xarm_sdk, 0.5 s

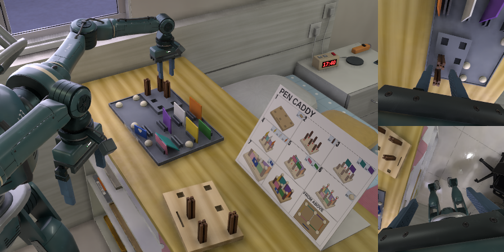R 352 -27 332, 0 0 -100, 0 -100 0, 110. L 178 765 128, 1 0 -100, -60 -80 0, 37. Base. Camera 799 -563 980, -29 74 -60, 93 37 1
right.set_servo_cartesian([351.5, -27.4, 331.8, -179.9, 0.0, 0.0])
right.set_gripper_position(850)
left.set_servo_cartesian([178.4, 765.4, 127.8, -179.9, -0.4, -36.7])
left.set_gripper_position(284)
base.move(0.0, 0.0, 0.0)

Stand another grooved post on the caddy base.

right.set_servo_cartesian([351.5, -27.3, 331.8, -180.0, 0.0, 0.0])
left.set_servo_cartesian([178.9, 764.6, 95.3, -179.8, -0.4, -36.2])
base.move(-0.1, 0.0, 0.0)
